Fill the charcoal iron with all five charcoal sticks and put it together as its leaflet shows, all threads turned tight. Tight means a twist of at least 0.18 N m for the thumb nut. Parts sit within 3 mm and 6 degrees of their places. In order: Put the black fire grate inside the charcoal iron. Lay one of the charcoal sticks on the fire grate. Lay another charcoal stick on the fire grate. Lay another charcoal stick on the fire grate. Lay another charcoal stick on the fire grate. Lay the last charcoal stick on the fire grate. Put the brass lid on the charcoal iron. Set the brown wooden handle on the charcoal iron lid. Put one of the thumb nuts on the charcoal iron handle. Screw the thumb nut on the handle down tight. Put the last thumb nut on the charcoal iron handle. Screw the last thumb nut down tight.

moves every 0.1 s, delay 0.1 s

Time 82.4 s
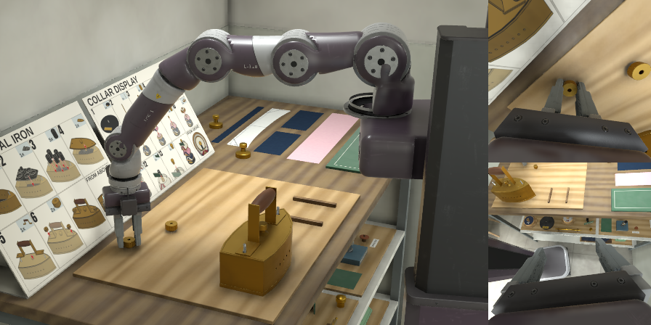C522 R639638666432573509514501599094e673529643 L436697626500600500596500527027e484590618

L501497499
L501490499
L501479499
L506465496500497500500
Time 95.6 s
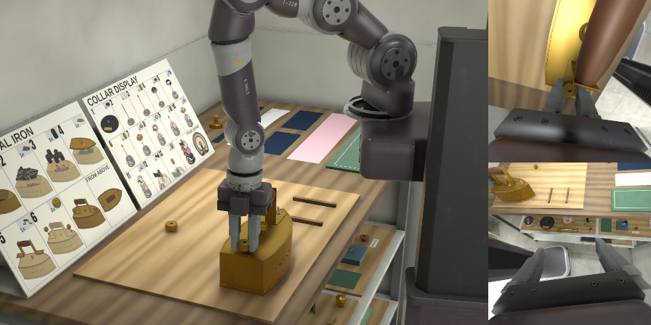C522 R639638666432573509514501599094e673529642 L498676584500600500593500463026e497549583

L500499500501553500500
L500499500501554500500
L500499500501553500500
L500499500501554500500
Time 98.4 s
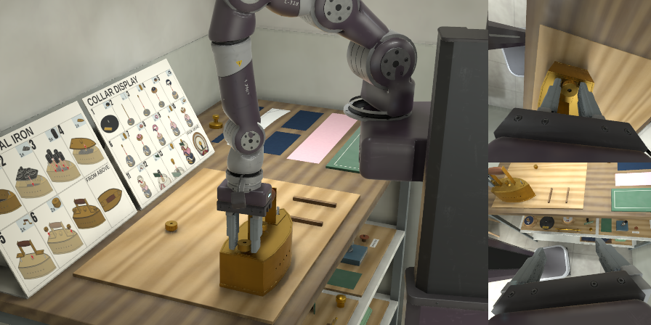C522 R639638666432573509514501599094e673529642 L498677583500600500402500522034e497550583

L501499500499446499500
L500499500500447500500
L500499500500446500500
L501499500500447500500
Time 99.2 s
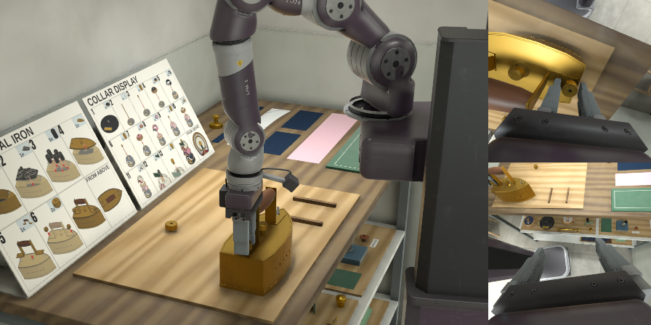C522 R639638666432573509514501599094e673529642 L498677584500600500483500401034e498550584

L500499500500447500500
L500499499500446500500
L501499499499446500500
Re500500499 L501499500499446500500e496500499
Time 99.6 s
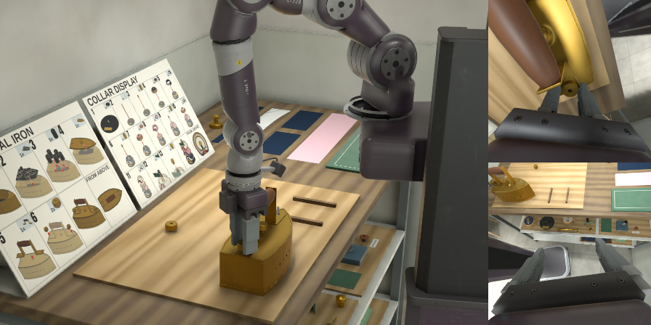C522 R639638666432573509514501599094e673529642 L498676584501600500559500419034e498550583

L501499500500447500500
L501500500500447500500
L501500500499447500500
L501499500499447500500
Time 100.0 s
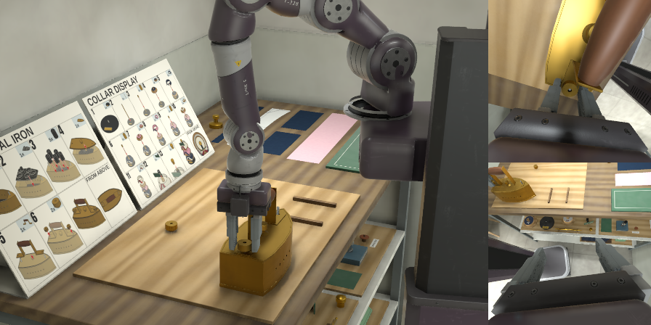C522 R639638666432573509514501599094e672529642 L498677583500600500599500488034e497550583

L501499500499447500500
L501499500500446500500
L500499500500446501500
L500499499499447500500
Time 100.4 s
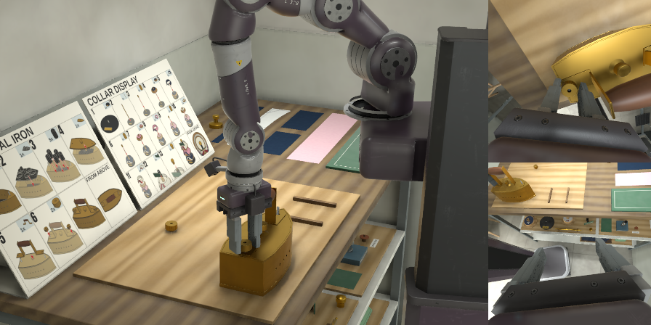C522 R639638666432573509514501599094e672529642 L498677584500600500577499563034e498550583

L501499500499448500500
L501499500499455500500
L501499500500466500500
L501499500500481500500
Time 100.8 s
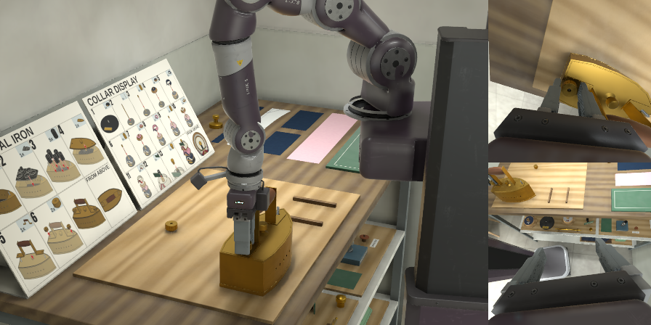C522 R639638666432573509514501599094e672529642 L498676583500600500513500599034e498550584

hold
L501500500500499500500
hold
hold
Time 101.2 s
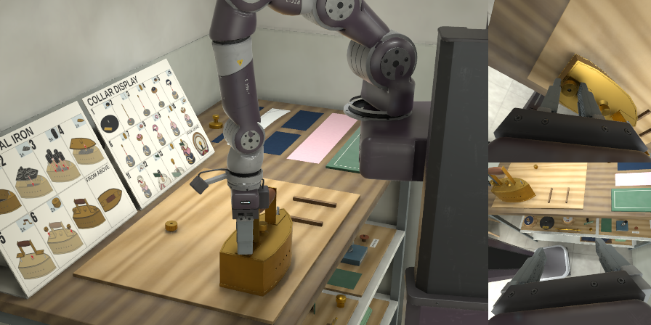C522 R639638666432573509514501599094e672529642 L498676584500600500496500600034e498550584

L501499500500514500483
L501499500500529500500
L501499500501541500500
L501499500501549500500
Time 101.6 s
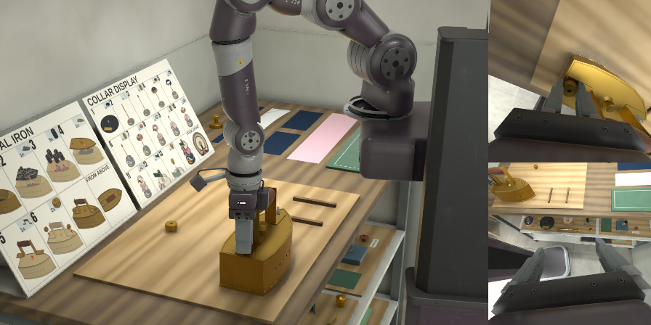C522 R639638666432573509514501599094e672529642 L498677583500600500517500599026e498550584

L501499500501552500500
L501499500501553500500
L501499500501554500500
Re500500499 L501499500501554500500e497500497
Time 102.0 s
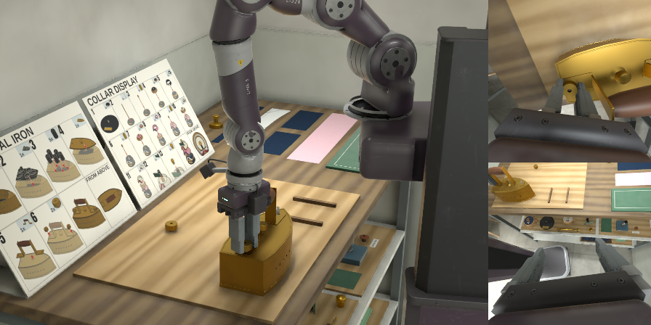C522 R639638666432573509514501599094e672529642 L498677584500600499581500559026e498550584

L501499500502554500500
L501499500502554500500
L501499500501553500500
L501499500500553500500
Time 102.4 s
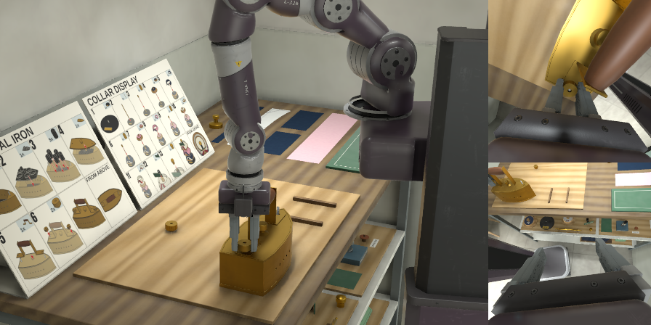C522 R639638666432573509514501599094e672529642 L498677584500600500598500482026e497550583

L501499500501553500500
L500499500501553500500
L500499500501554500500
L500499500501553500500
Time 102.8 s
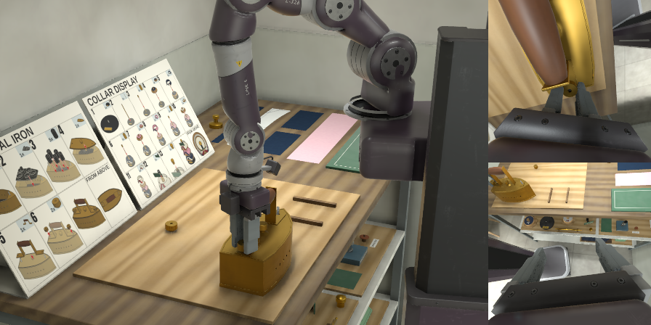C522 R639638666432573509514501599094e672529642 L498677584501600500555500417026e498550583

L500499500501553500500
L500499500501554500500
L500499500501554500500
L500499500502553500500
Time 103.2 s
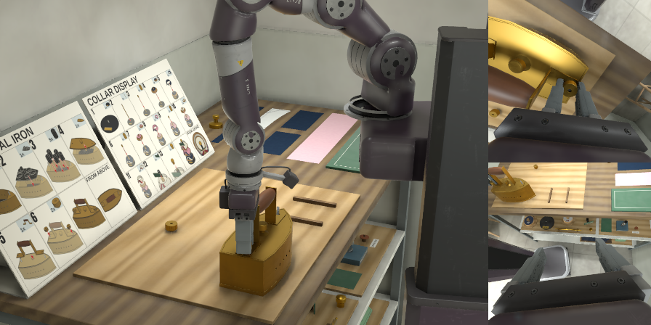C522 R639638666432573509514501599094e672529642 L498677583501600499478499402026e498550584

L500499500502554500500
Re500500499 L500500500501554500500e497500498
L501500500501554500500
L501500500501554500500
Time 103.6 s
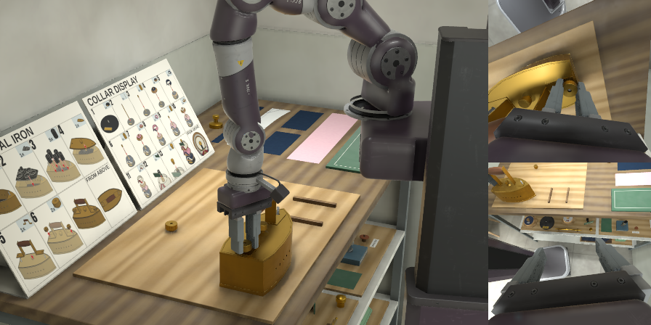C522 R639638666432573509514501599094e672529641 L498677583500600499414500449026e498550584

L501500500501553500500
L501500500501553500500
L501500500501553500500
L501500500501551500500
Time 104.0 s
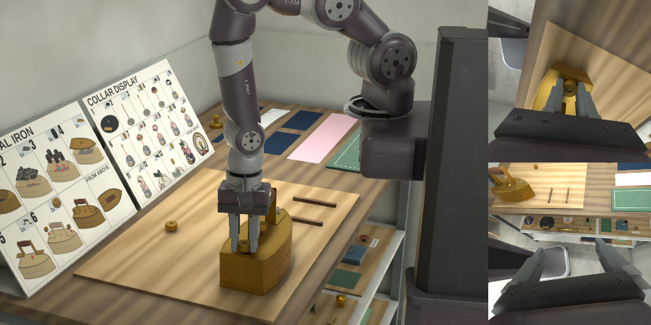C522 R639638666432573509514501599094e672529641 L498677583500600499404500527026e497550584

L501500500501545500500
L501500500501535500500
L501500500501519500500
L501500500500506500500
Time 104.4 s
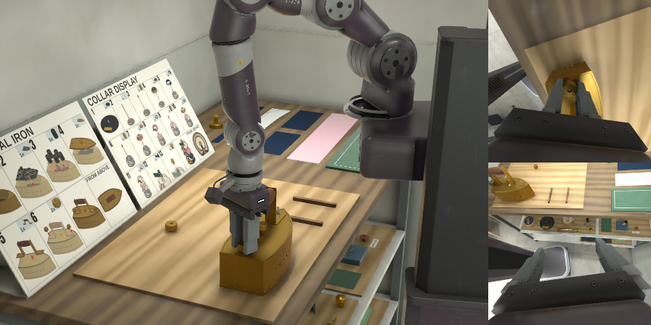C522 R639638666432573509514501599094e672529641 L498677583500600499441500581026e498550584

hold
hold
L501500500500487500510
L501500500500472500508
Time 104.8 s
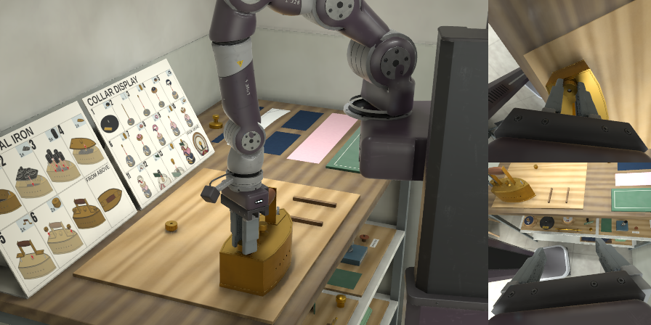C522 R639638666432573509514501599094e672529641 L498677583500600499445500584026e498550584

L501499500500459500500
L500499500500450500500
L500499500500447500500
L501499500499447500500
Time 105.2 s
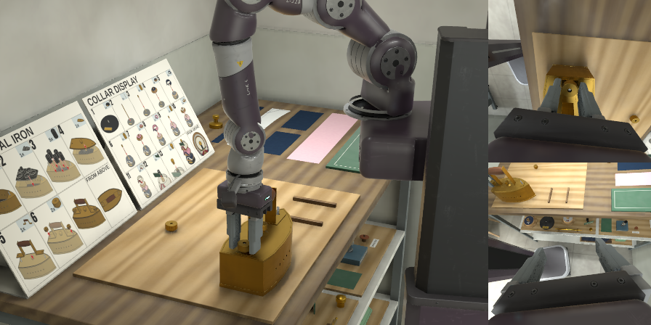C522 R639638666432573509514501599094e672529641 L498677583500600500409500541034e498550584

Re500500499 L501499500499446499500e497500499
L501499500500447500500
L501500500500447500500
L501499500500446500500
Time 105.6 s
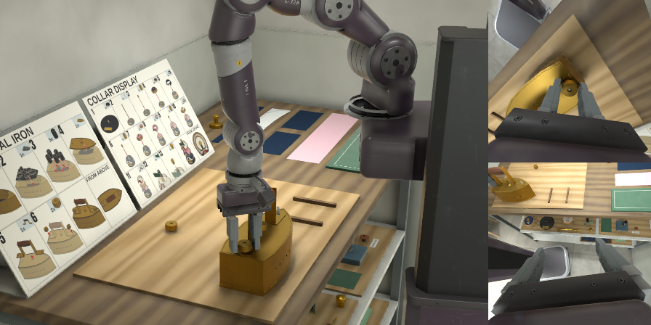C522 R639638666432573509514501599094e672529641 L498677584500600500407500462034e497550583

L501499500499446500500
L501499500499447500500
L501499500500447500500
L500499500500447500500
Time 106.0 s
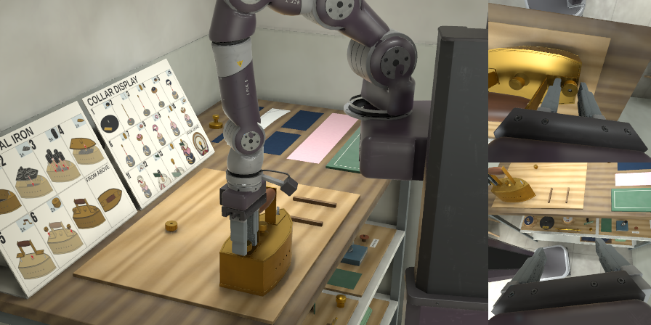C522 R639638666432573509514501599094e672529641 L498677584500600500463500407034e498550584

L500499499500447500500
L501499499500446500500
L501500500500446500500
L501500500499447500500
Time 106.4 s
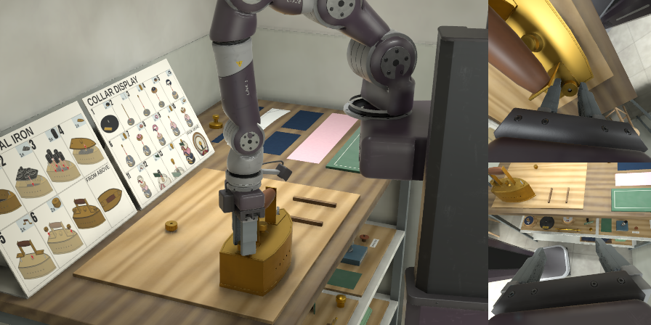C522 R639638666432573509514501599094e672529641 L498677583500600500542500409034e498550583

L501499500499447500500
L501499500500447500500
Re500500499 L500499500500447500500e497500498
L501499500500447500500
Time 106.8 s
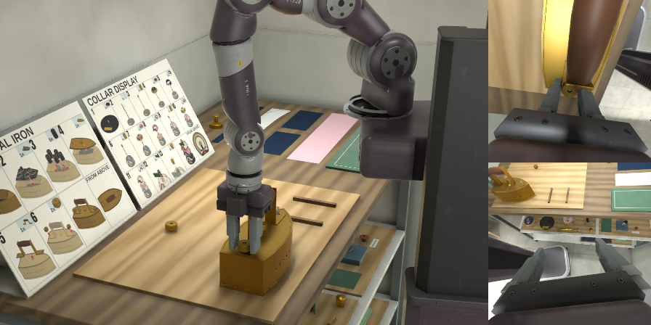C522 R639638666432573509514501599094e672529641 L498677584500600500595500468034e498550584

L501500500499446500500
L501499500499446500500
L501499500499447500500
L501499500500447500500
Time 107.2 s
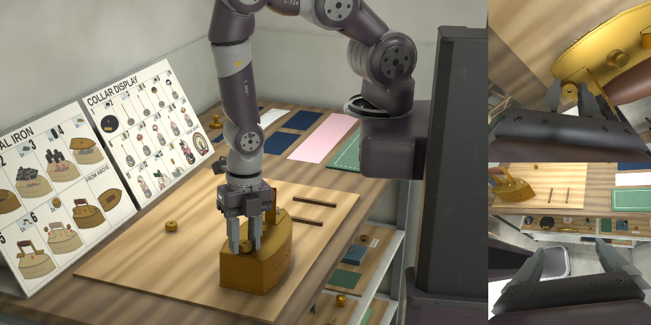C522 R639638666432573509514501599094e672530641 L498677584500600500588500547034e497550583

L501499500500447500500
L500499499499448500500
L500499499499455500500
L501499500499466500500
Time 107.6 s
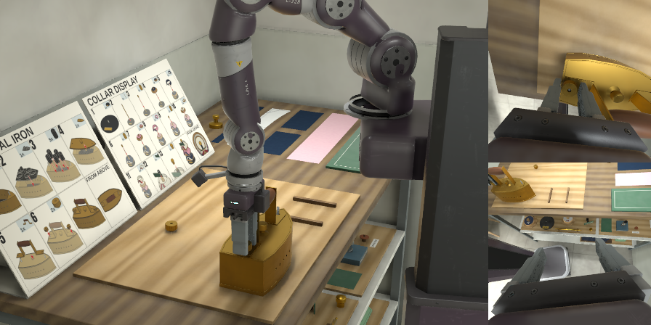C522 R639638666432573509514501599094e672529641 L498677583500600500529500596034e498550583

L501500500500481500500
hold
L501499500
hold
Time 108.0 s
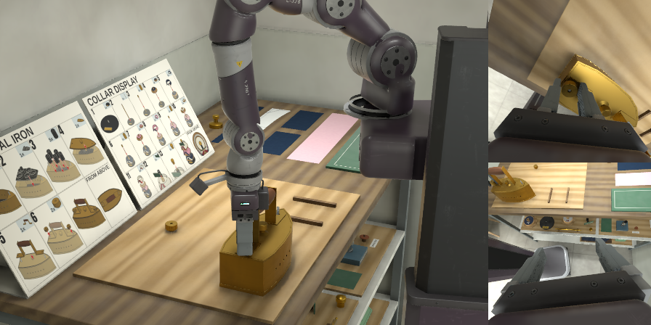C522 R639638666432573509514501599094e672529641 L498677583500600500496500600034e498550583

L501499500500502501483
L501499500500513501500
L501499500500527500500
L501499500500540500500
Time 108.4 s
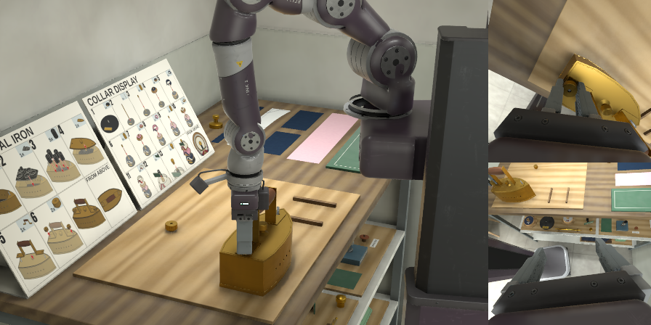C522 R639638666432573509514501599094e672529641 L498677583500600500505500600026e498550583

L501499500500549500500
L501499500501553500500
L501499500501553500500
L501499500501553500500
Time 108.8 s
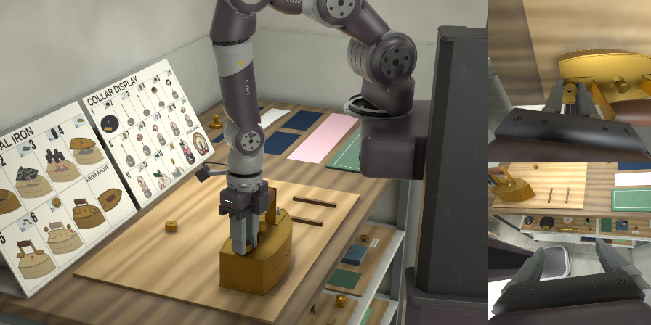C522 R639638666432573509514501599094e672529641 L498677584500600500567500574026e498550584

L501499500501554500500
L501499500501554500500
L501499500501553500500
L501499500501553499500
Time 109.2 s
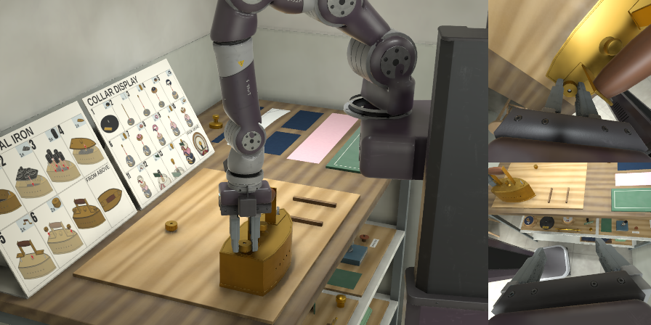C522 R639638666432573509514501599094e672529641 L498677584500600499600501503026e498550584

L501499500501554499500
L501499500501554499500
L501500500501553499500
L500500500501553500500
